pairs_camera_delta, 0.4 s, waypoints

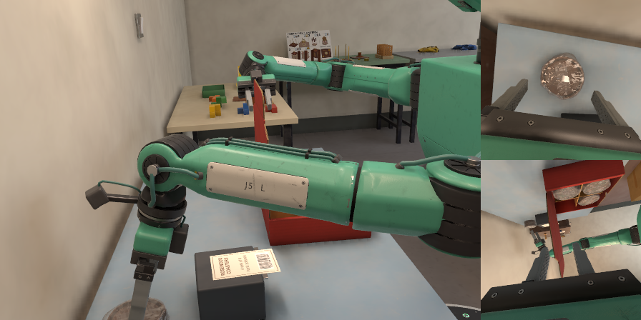R 55 -153 1218, 8 69 -72, 100 -8 3, 40. L -146 195 666, -24 92 30, -3 -32 95, 110. Base. Camera 492, -6 -94 -32

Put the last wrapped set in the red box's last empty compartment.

R: position x=-1 y=+0 z=+0 rotation rx=+0.0 ry=+0.0 rz=+0.0 | L: position x=-18 y=+53 z=+22 rotation rx=+0.1 ry=-0.1 rz=+0.2 | base forward=+0 left=+0 turn_left=+0.0
